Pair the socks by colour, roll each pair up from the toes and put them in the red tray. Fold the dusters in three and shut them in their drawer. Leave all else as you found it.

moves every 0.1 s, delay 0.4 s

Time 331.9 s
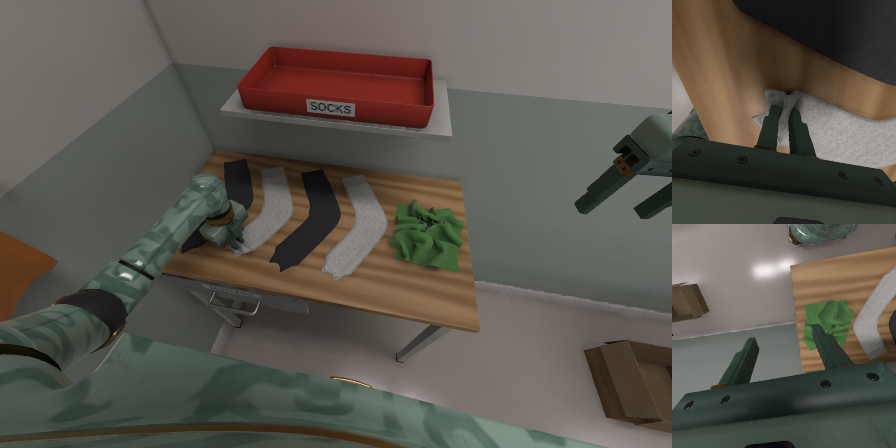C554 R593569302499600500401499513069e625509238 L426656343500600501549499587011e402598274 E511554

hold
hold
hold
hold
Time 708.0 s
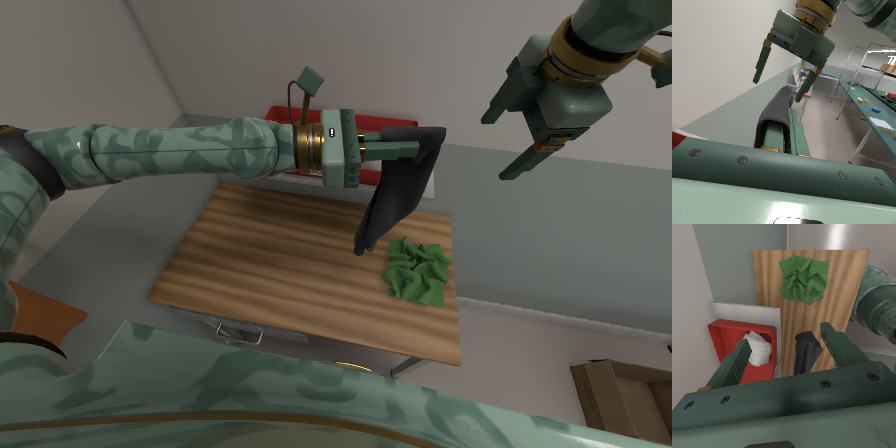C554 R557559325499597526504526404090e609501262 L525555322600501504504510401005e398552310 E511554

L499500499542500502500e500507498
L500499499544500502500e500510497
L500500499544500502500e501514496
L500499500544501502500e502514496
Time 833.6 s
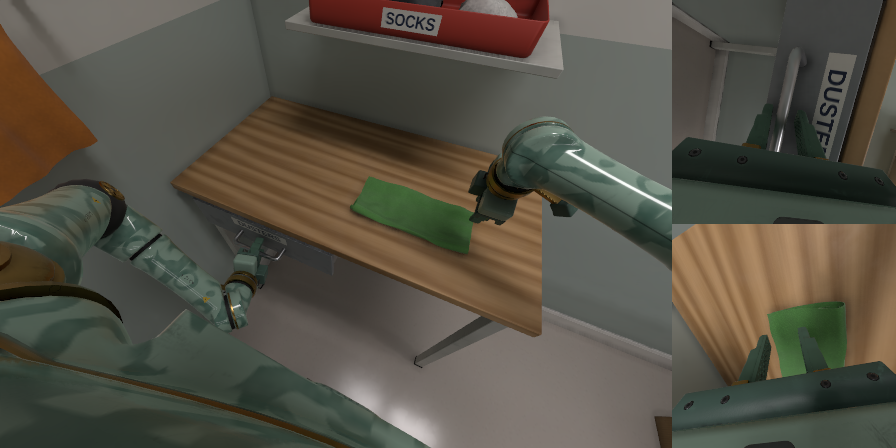C554 R574605331516594530458534416036e602555253 L444650339505535594517407534013e402575309 E526554

hold
hold
hold
hold
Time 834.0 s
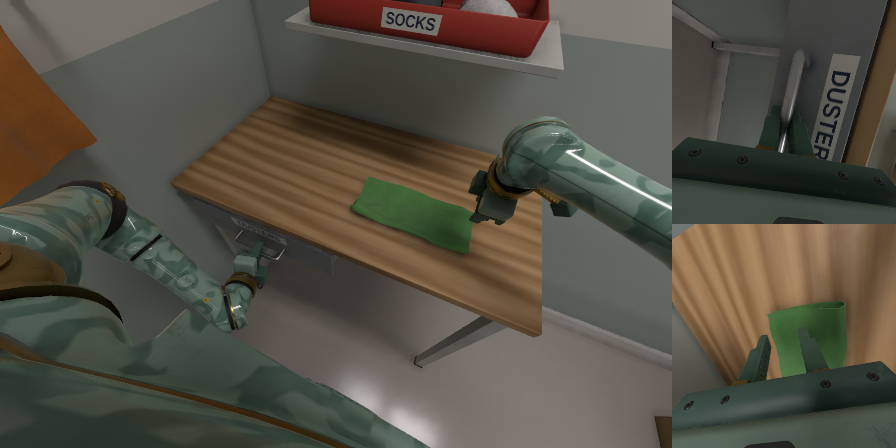C554 R574605331516594530458534416036e602555253 L444650339505535593517407534012e402575309 E526554

L500496499
L499496497
L497496492
L494496487
L492496482
L491496479
L489496476
L488496473
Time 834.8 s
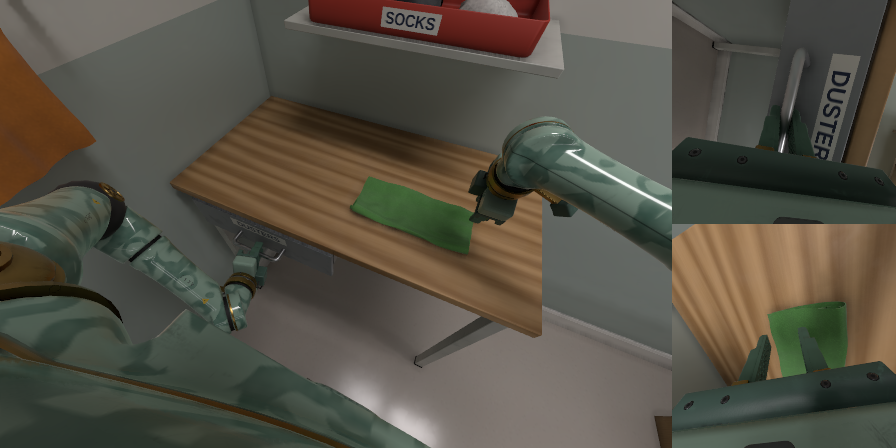C554 R574605331516594530458534416036e602555253 L443650337505535593517407534012e401575308 E526554

L486496471
L486496470
L486497470
L486497471
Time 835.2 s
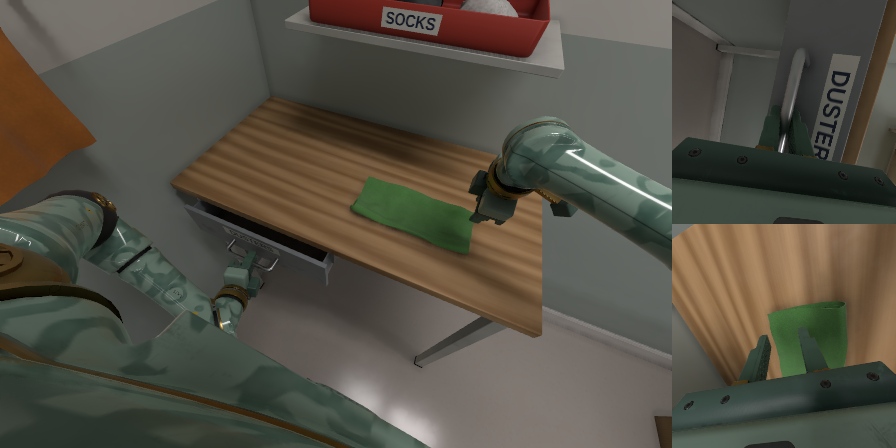C554 R574605331516594530458534416036e602555253 L439650329505535594516407534012e397577303 E526554

L485497470
L485497470
L485497470501500500500
L486497471501499500500
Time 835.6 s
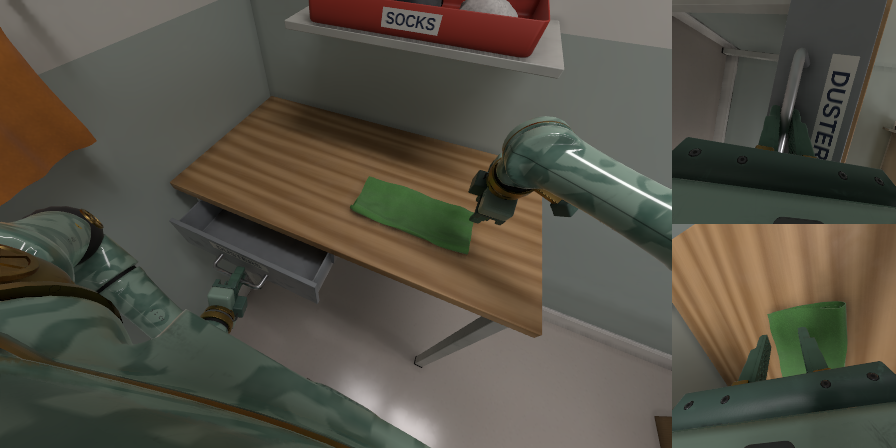C554 R574605331516594530458534416036e602555253 L434650317505535594516407534012e393580297 E526554

L486498472
L487498475
L489498478
L490498482
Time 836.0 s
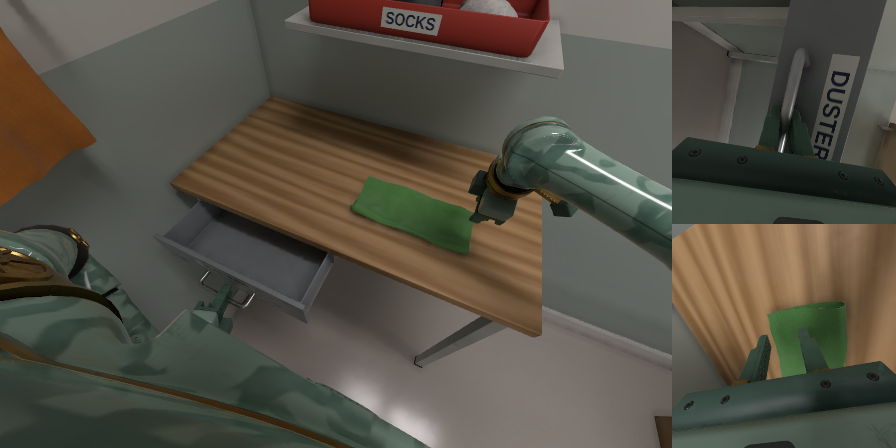C554 R574605331515594530458534416036e602555253 L428650305505534594516407533012e389582290 E526554

L492498485
L494498488
L495498492
hold
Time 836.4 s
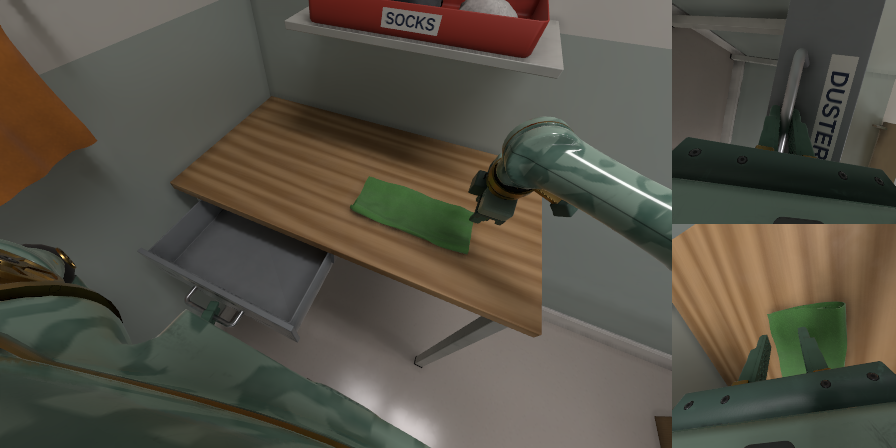C554 R574605331515594530458534416036e602555253 L423650296504533594516407532012e386583284 E526554

hold
hold
L500499499500500500500
hold
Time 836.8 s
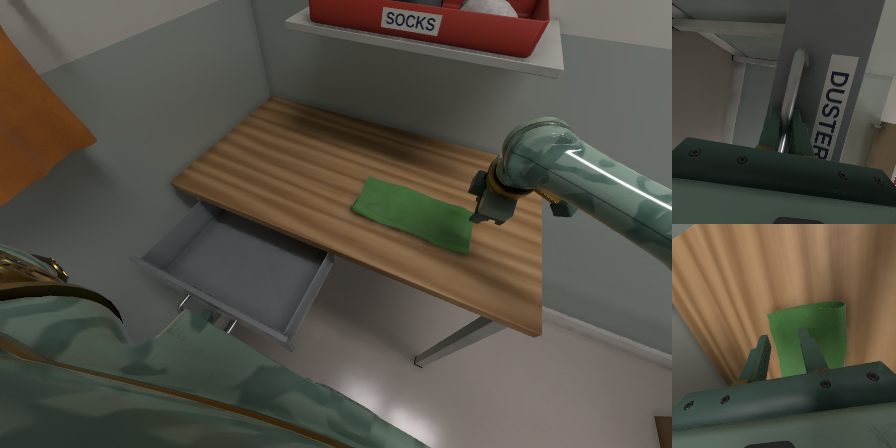C554 R574605331516594530458534416036e602555253 L422650293504533594516407532012e385584282 E526554

hold
hold
L500499499500500500528
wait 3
L499500498
L498498493
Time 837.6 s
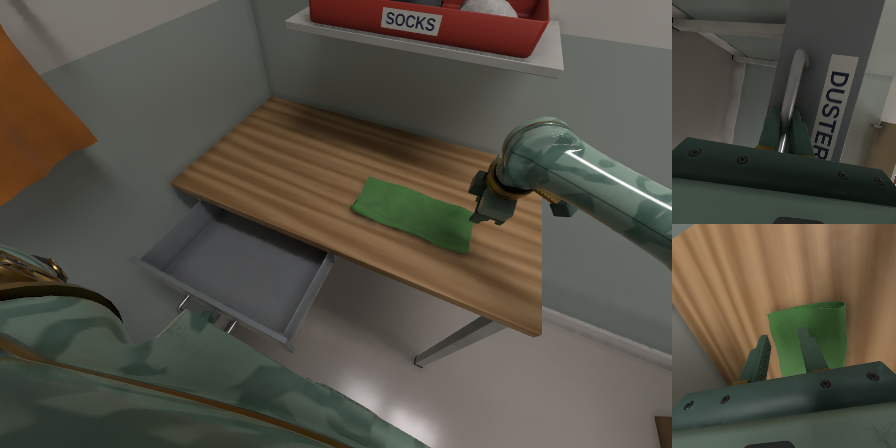C554 R574605331516594530458534416036e602555253 L422650293504533594516407532030e385584282 E526554

L498496488
L499495484
L499494483
L499492483
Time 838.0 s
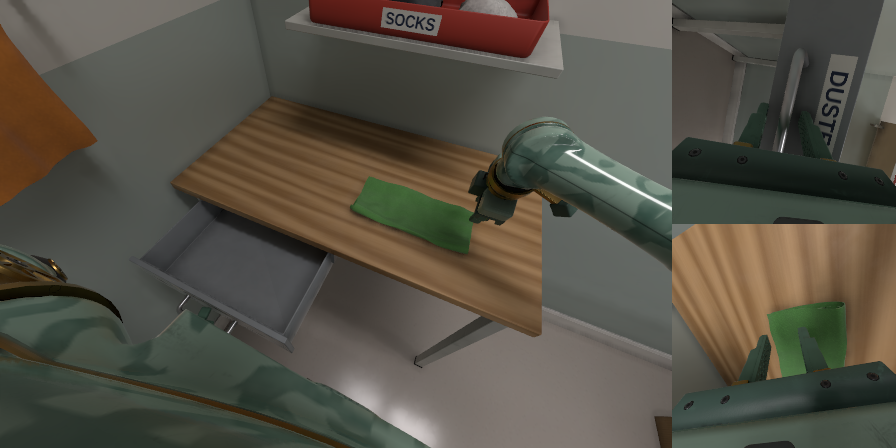C554 R574605331516594530458534416036e602555253 L421650292504533594516407532040e385584281 E526554

L500490486e493498486
L501486491502499499500e491496485
L501480495505498499500e490494485
L501473497506497499500e488490484
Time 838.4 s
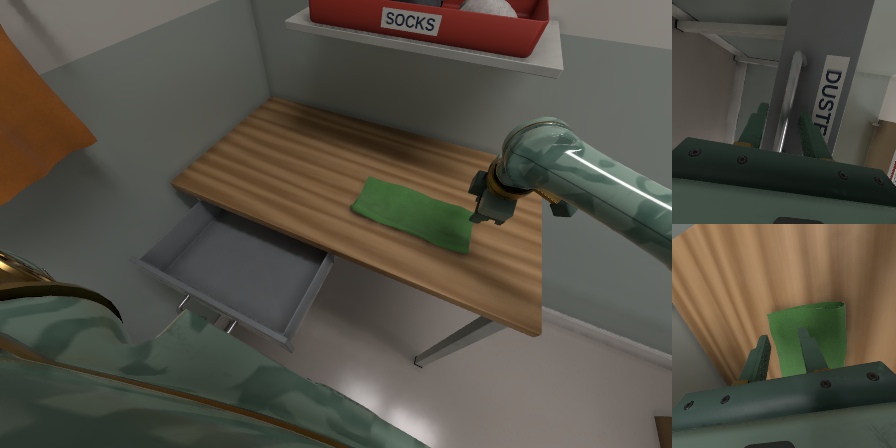C554 R574605331515594530458534416036e602555253 L421648285504534594516407533040e383584277 E526554

L501466498507497498500e487487483
L501461498508496497500e486485482
L502457500509496497500e487485482
L505455503509496497500e488485484
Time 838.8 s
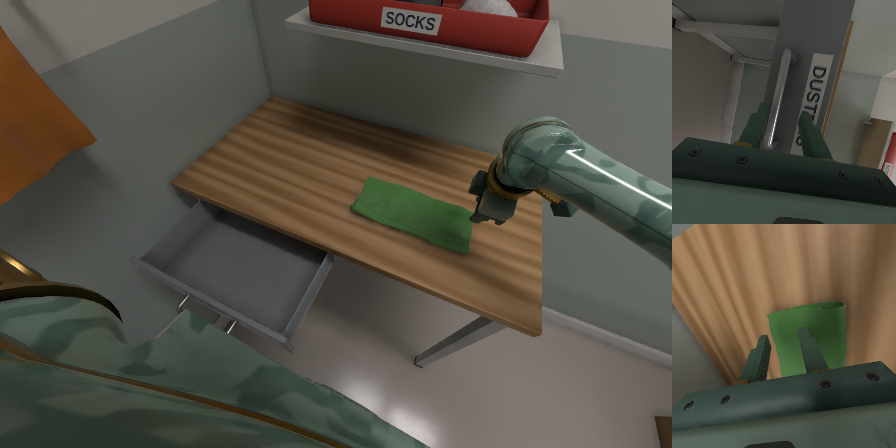C554 R574605331516594530458534416036e602555253 L421641282503530595514405529040e379581270 E526554

L508456508509496497500e491488487
L513460515509497497500e495493491
L517468521508497498500e499500497
L520480525e503505503
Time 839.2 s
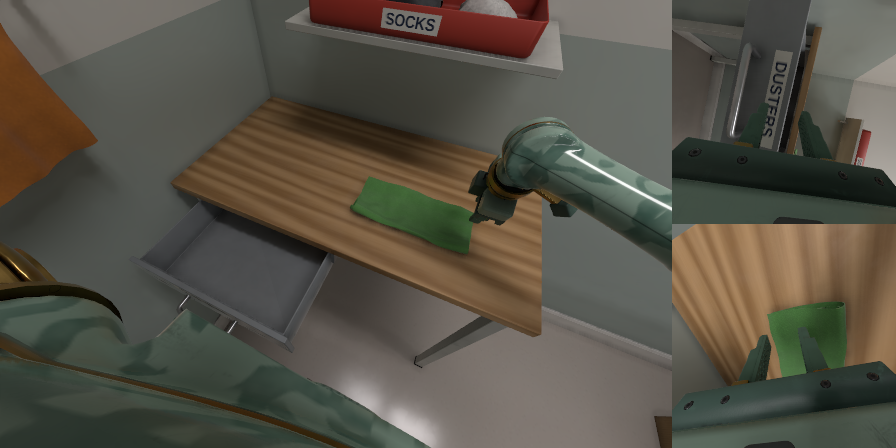C554 R574605331516594530458534416036e602555253 L422625282498519598509402520040e373575264 E526554

L522490528
L524495532499501500500
L526497536498501500503
L528498538498501501500
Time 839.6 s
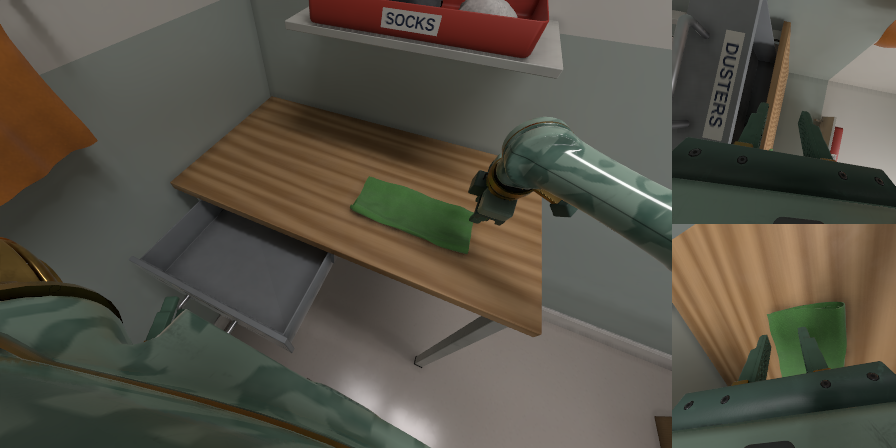C554 R574605331516594530458534416036e602555253 L428610289493509599505401510040e373574262 E526554

L529498537498501501500
L529498536496501500500
L530499534493502499500e517512525
L532500533491503499500e519511526
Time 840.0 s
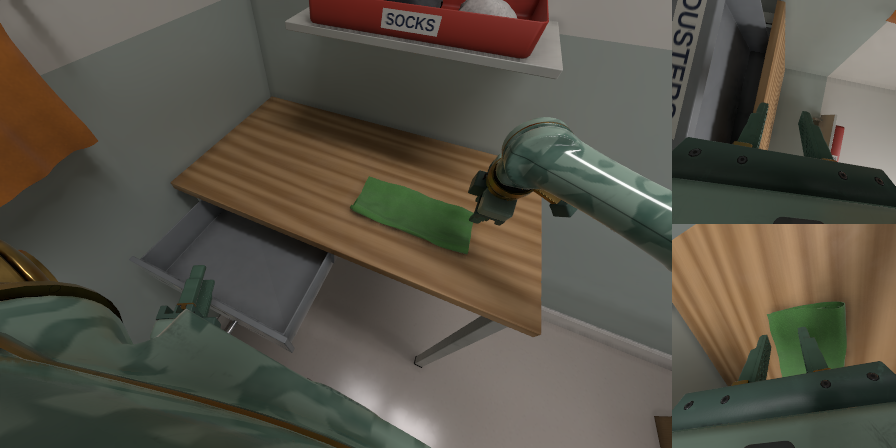C554 R574605331516594530458534416036e602555253 L438608303493510599505401511043e378580270 E526554

L535500532489504499500e520510525
L536500531488504499500e522510523
L537500530488504499500e525511522
L537500529489504499500e527511521
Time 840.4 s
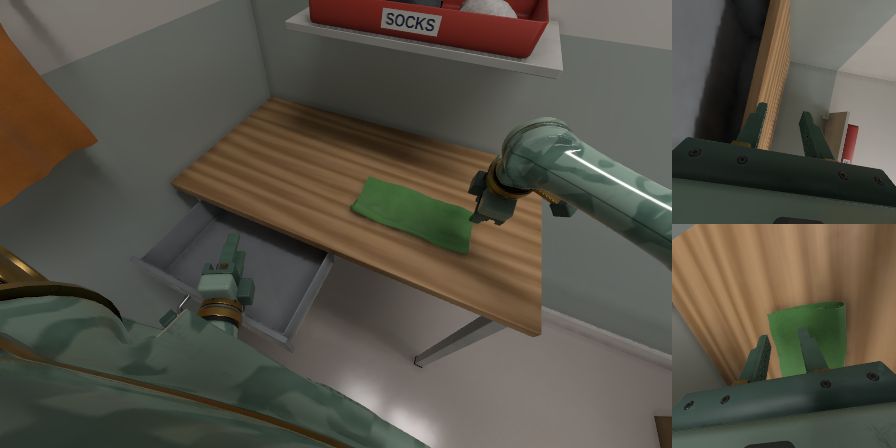C554 R574605331516594530458534416036e602555253 L451607317494517598506402517043e385585279 E526554

L536500527489504498500e527510521
L534501525488504498500e527508520
L531501521488503498500e527507516
R500499500500502500500 L527501517488500496500e528509511
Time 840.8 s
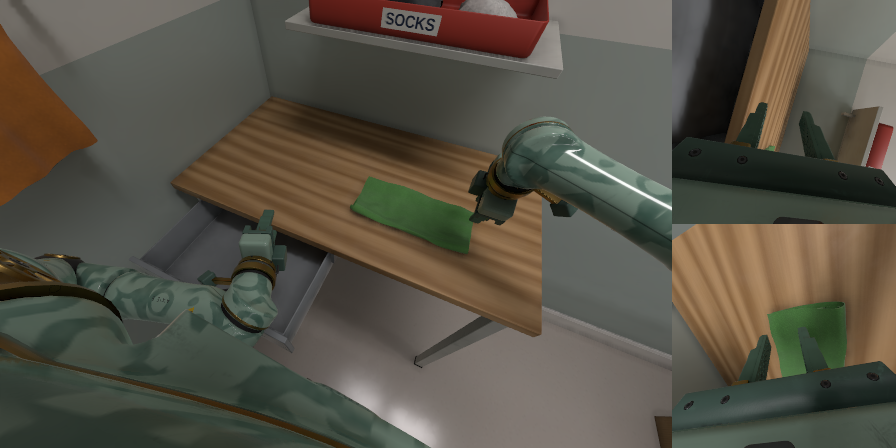C554 R574605331516594530458534416036e602555253 L466607331499533594506406533043e396590288 E526554

R499500500500504501500 L524500514488497494500e530511507
R499501500499507502500 L522500512487495493500
R500501500499509502500 L522500511487493492500
R500502499499511502500 L521501509488492491500
